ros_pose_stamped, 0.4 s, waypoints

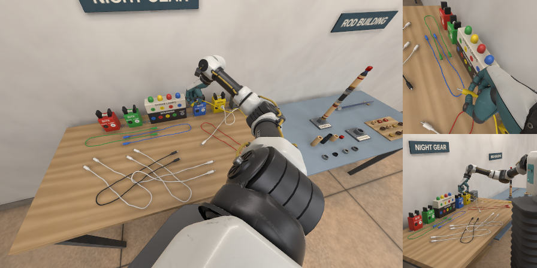R 445 -509 161, -21 32 -92, 98 8 -20, 1, tips 18 34 106, 19 56 108, 6 45 63, -10 43 56, -22 42 51. Base. Head -51 49. Camera 48 -68 627, 40 -51 -76, -78 -62 1
pose: {position: {x: 0.4453, y: -0.5094, z: 0.1611}, orientation: {x: -0.677, y: -0.710, z: -0.041, w: 0.191}}
gripper: {position: 0.0011}
thumb: {thumb_x: 0.0178, thumb_y: 0.0344, thumb_z: 0.1063}
index: {index_x: 0.0188, index_y: 0.0561, index_z: 0.1081}
middle: {middle_x: 0.0065, middle_y: 0.0449, middle_z: 0.0628}
ring: {ring_x: -0.0100, ring_y: 0.0432, ring_z: 0.0557}
little: {little_x: -0.0220, little_y: 0.0418, little_z: 0.0509}
base: {forward: 0.0000, left: 0.0000, turn_left: 0.000}
head: {pan: -0.898, tilt: 0.849}

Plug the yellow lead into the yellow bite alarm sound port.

pose: {position: {x: 0.4398, y: -0.5362, z: 0.1405}, orientation: {x: -0.854, y: -0.491, z: 0.005, w: 0.172}}
gripper: {position: 0.0000}
thumb: {thumb_x: 0.0193, thumb_y: 0.0439, thumb_z: 0.1017}
index: {index_x: 0.0202, index_y: 0.0476, index_z: 0.1031}
middle: {middle_x: 0.0065, middle_y: 0.0441, middle_z: 0.0634}
ring: {ring_x: -0.0100, ring_y: 0.0428, ring_z: 0.0557}
little: {little_x: -0.0213, little_y: 0.0412, little_z: 0.0511}
base: {forward: -0.0001, left: -0.0001, turn_left: 0.000}
